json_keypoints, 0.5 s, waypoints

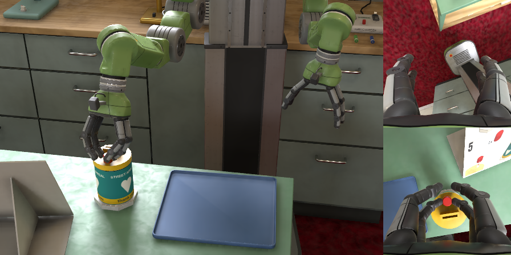R 603 -362 158, 40 -13 -91, -30 -95 1, 15, tips 19 -15 146, 18 15 147, -18 17 147, -18 -17 147. L 358 157 137, 4 -13 -99, -49 -87 10, 126, tips 18 74 147, 18 -74 147, -18 -74 147, -18 74 147. Base. Camera 1657 -122 867, -86 -3 -52, -3 100 -1
{"right": {"points": [555.1, -346.2, 266.7, 608.3, -345.6, 157.8, 598.0, -378.7, 158.1], "thumb": [18.6, -15.2, 146.3], "index": [18.4, 15.4, 146.7], "middle": [-18.4, 16.5, 146.6], "ring": [-18.4, -17.0, 146.5]}, "left": {"points": [353.4, 173.2, 255.5, 322.2, 93.8, 143.9, 393.8, 220.3, 129.5], "thumb": [18.4, 74.0, 146.6], "index": [18.4, -74.1, 146.5], "middle": [-18.4, -74.1, 146.5], "ring": [-18.4, 74.1, 146.5]}, "base": [0.0, 0.0, 0.000]}

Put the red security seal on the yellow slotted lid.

{"right": {"points": [555.1, -346.2, 266.8, 611.4, -335.5, 157.7, 594.8, -388.8, 158.2], "thumb": [18.6, -25.9, 146.5], "index": [18.4, 25.9, 146.7], "middle": [-18.4, 25.2, 145.3], "ring": [-18.4, -24.6, 145.2]}, "left": {"points": [353.5, 173.2, 255.4, 322.3, 93.8, 143.8, 394.0, 220.3, 129.4]}, "base": [0.1, 0.1, 0.000]}
